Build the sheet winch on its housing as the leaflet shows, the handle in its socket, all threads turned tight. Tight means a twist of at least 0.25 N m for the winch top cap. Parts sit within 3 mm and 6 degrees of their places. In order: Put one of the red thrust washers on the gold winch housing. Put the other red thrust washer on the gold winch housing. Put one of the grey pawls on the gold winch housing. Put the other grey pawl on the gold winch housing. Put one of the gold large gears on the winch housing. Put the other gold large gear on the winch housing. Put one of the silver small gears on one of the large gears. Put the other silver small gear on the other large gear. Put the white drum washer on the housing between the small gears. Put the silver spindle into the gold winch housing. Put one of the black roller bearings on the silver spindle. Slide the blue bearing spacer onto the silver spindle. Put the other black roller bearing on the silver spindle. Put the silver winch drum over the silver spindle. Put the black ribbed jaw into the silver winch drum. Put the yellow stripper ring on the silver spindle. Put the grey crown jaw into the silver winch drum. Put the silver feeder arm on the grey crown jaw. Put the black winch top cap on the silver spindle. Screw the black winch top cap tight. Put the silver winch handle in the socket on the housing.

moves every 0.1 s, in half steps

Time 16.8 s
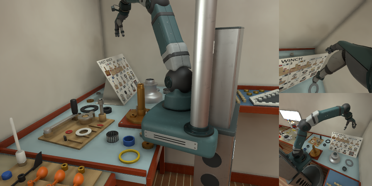C518 R473498571501600500456500590096t515488623i521606624m504606625e526469469

hold
R494502491
R481504477499498502500
R459514451498496503500
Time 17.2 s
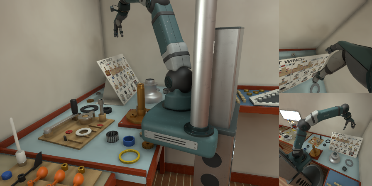C518 R470499568500600500455500589096t515488623i521606624m504606625e526468468

R440530425497492505500
R428548406496490507500
R425558397495490509500
R428562397495490509500
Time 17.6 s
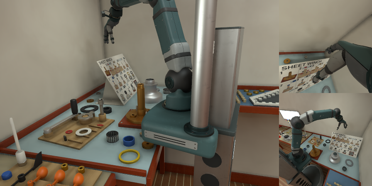C518 R456509549495600497449500586096t515488623i521606624m504606625e527464457

R431566394496488507500
R438568391496486507500
R442572389497486508500
R452576388497486508500
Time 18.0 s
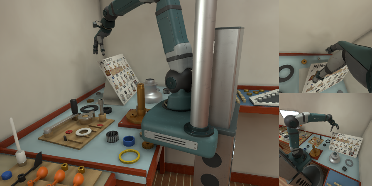C518 R444524527490599495441499581096t515488623i521606624m504606625e530461447

R463582388499488509500
R477584389498490511500
R489582392498492511500
R498568412496494510500
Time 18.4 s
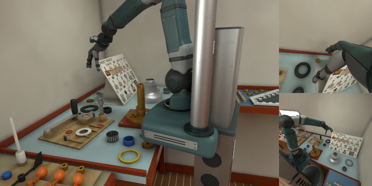C518 R440541505484598493436495576096t515488623i521606624m504606625e534459440

R504550437
R503528464496498502500
R501510484
R498502496
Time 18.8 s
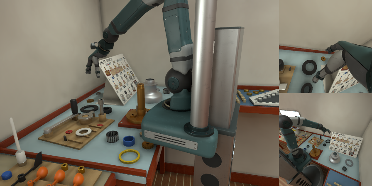C518 R441546499482598491435495576096t515488623i521606624m504606625e536459438

hold
hold
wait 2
Ri499500500m500491500
Ri497500500m500470494
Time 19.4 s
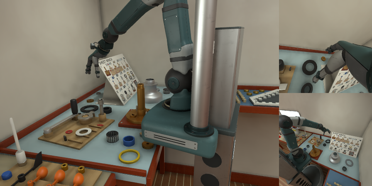C518 R440546499482598491435495576096t515488623i521606624m504604625e536459438

Ri495500500m501448474
Ri495500500m502450454
Rm502471458
Rm501491476
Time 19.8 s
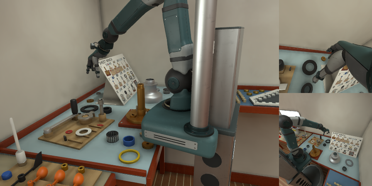C518 R440546499482598491435495576073t515488623i516605624m506545583e536459438

hold
Rm500499497
hold
R500496500m500500499
R500488500e501488498
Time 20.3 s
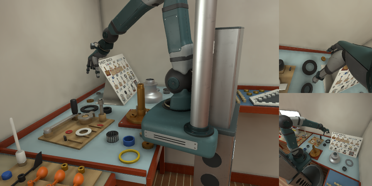C518 R440546499482598491435495576072t515488623i515605624m506543574e536459438

R500476500e500474500
R500464500e500462500
R500454500e501458498
R500444500e505456496
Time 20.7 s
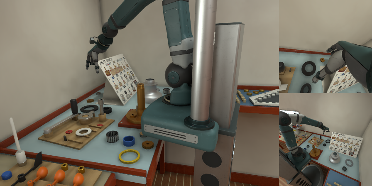C518 R440539499482598491435495576072t515488623i515605624m506544574e536452438

R500448500e504456498
R500456500e500458500
R500460500500500500500e500458500
R500460500e500458500
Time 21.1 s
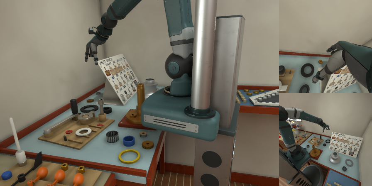C518 R440529499482598491435495576072t515488623i515605624m506544574e537443437

R500460500e500458500
R500460500e500458500
R500458500e500458500
R500458500e500456500
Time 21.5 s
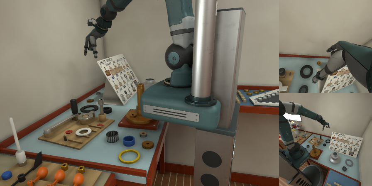C518 R440520499482598491435495576072t515488623i515605624m506544574e537434437

R500458500e500456500
R500458500e500456500
R500458500e500458500
R500458500e500458500
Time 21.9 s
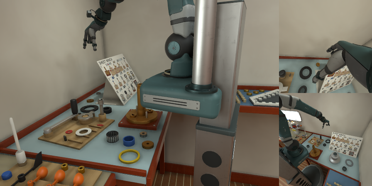C518 R440511499482598491435495576072t515488623i515605624m506544574e537425437

R500458500e500458500
R500460500e500458500
R502468501e496458502
R500478500e495466504
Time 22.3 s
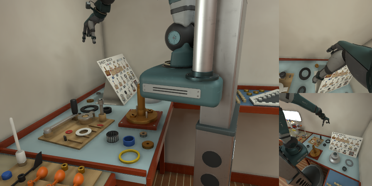C518 R440503499482598491435495576072t515488623i515605624m506544574e536416437

R500490500e496482502
hold
R500498500
hold
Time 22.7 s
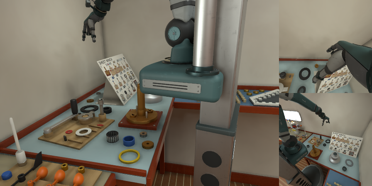C518 R440502499482598491435495576072t515488623i515605624m506544574e536414438

hold
hold
B497500500
B486500500
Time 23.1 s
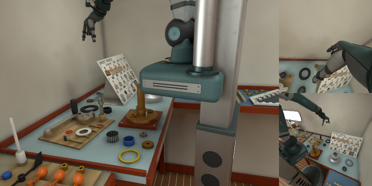C518 R441502499482598491435495576072t515488623i515605624m506544574e536414438

B472500500
B462500500
B465500500
B478500500
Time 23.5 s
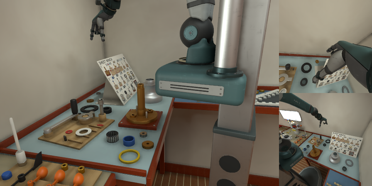C518 R454501491481598491435494576072t515488623i515605624m506544574e548414431

B493500497
B500500489
B502500478
R504498500 B501500467
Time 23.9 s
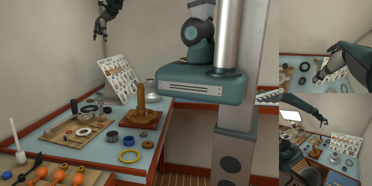C518 R457502496481598492438495578072t515488623i515605624m506544574e549414431

B500500456
B499500447
R502500501 B500500439
B500500432
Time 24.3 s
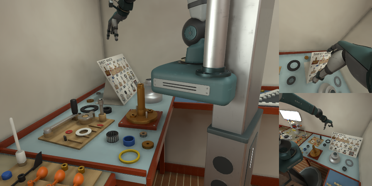C518 R471502513480598495452495587072t515488623i515605624m506544574e552414434

R501500503 B500500426
B500500422
B500500418
B500500417
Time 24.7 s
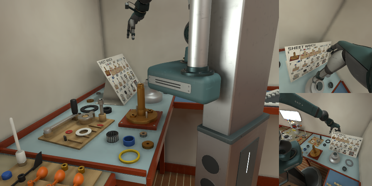C518 R495502534480598500473495596072t515488623i515605624m506544574e556414437

B500500418
B500500420
B500500421
B500500426
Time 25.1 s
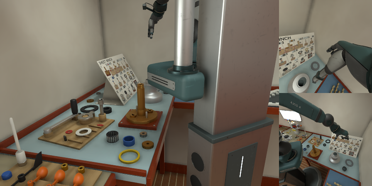C518 R524502548480598504496495600072t515488623i515605624m506544574e561414440

B500500433
B500500441
B500500448
B500500458
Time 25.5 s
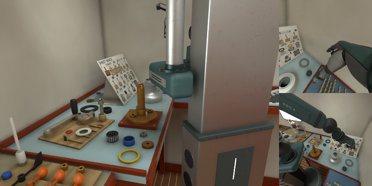C518 R547502553481598508512495599072t515488623i515605624m506544574e565414441

R500500500 B500500468
R498500499 B500500479
B500500491
R498498499 B496500498
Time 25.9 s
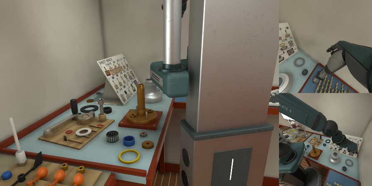C518 R553502554482598509518495598072t515488623i515605624m506544574e567414442

B486500500
B474500500
B462500500
B452500499
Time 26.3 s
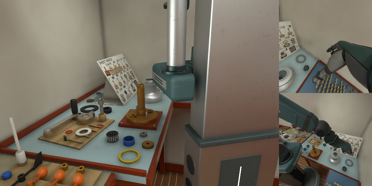C518 R555502543482598508518495598072t515488623i515605624m506544574e568414432

B444500498
B438500498
B434500498
B431500498
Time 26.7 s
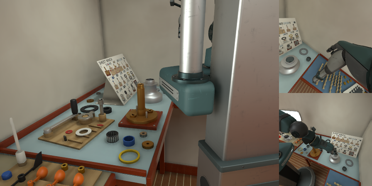C518 R561502517482598509518495598072t515488623i515605624m506544574e573414407

B431500498
B434500498
B439500498
B446500498
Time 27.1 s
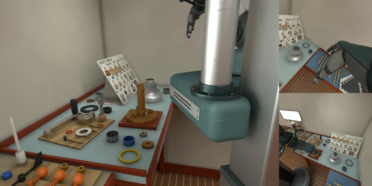C518 R566502490482598509519495598072t515488623i515605624m506544574e577414380

B455500499
B465500499
B476500500
B488500500
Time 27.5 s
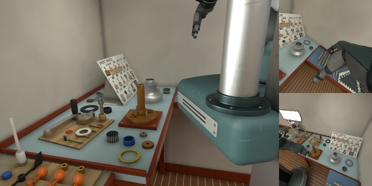C518 R568502476482598509519495598072t515488623i515605624m506544574e580414365

hold
hold
hold
hold
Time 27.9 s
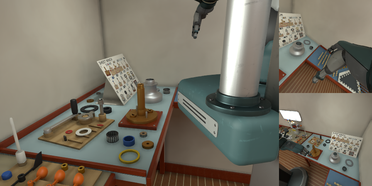C518 R568502477482598509519495598072t515488623i515605624m506544574e580414364

hold
hold
hold
hold
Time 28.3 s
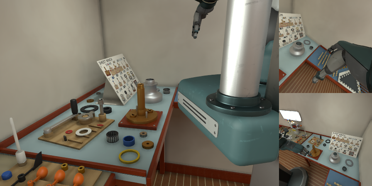C518 R568502477482598509519495598072t515488623i515605624m506544574e580414364

hold
hold
R485508498500498500500t500505502i500490502
R464520494501494503500t500512501i500483498
R434536490500490504500i500484497
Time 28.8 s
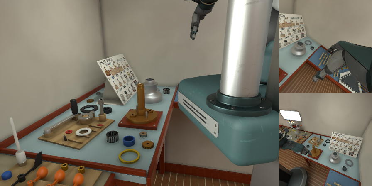C518 R565504476481598509517495598061t515493624i515595625m506544574e580414365

R409548484500488507500t500511499i500487488
R390558479499484509500t500510494i501488485
R384560475501484510500t500512487i501490488
R380560470501482510500t500511484i500498494
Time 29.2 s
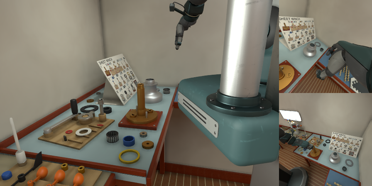C518 R544515473475597506507495600036t516509619i516577609m506544574e577415371

R380560466499482509500t500510488i500498499
R381560464498482511500t500506498i501495498m500500499
R379560463498484511500t500502498i500498500m500500501
R380560461498482511500t500503499i500496499m500500499
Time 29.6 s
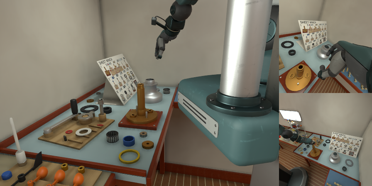C518 R524526467469595502496496600026t516518609i517573607m506544574e569418379

R381560460498482511500t501510496i502491497m500500497
R383560458498484511500t500500499i500501500m500500501
R383560458498484511500i499505501m500500502
R381562460498484511500m500500502
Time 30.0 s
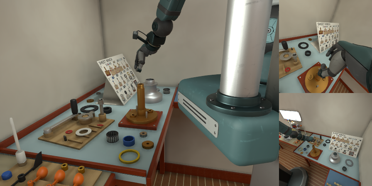C518 R497539458462593496483497598022t516521606i517572607m506543574e557424388

R381564460498486511500t500498500
R384566459497488512500
R386568460497488512500
R388568464498488511500
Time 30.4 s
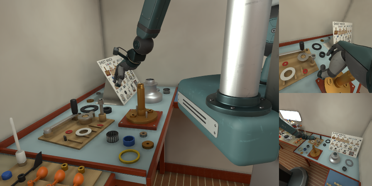C518 R473553450456589491474497596025t516519606i516575607m506544574e541435394

R389572467496490510500
R392574469495492511500
R395578468495492511500
R396582466495492511500
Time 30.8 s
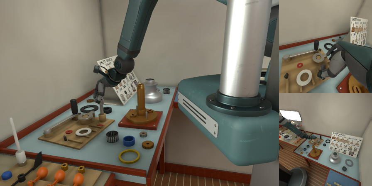C518 R451568444451586485467498595025t516519606i516575607m506544574e525450397

R400584469494494510500
R406584470494496510500
R415580474495496509500
R436562477497496508500
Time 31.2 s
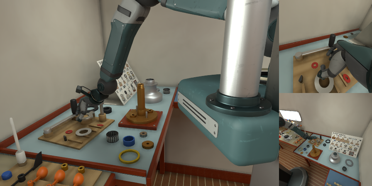C518 R431586437447582480464500593025t516519606i516575607m506544574e512470397

R460540485
R483518494498500503500
hold
hold
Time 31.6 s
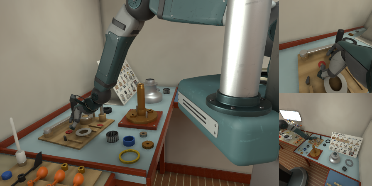C518 R426591435445581478463500593025t516519606i516575607m506544574e509477396

hold
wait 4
R494510499
R490522496500498500500
R490530496
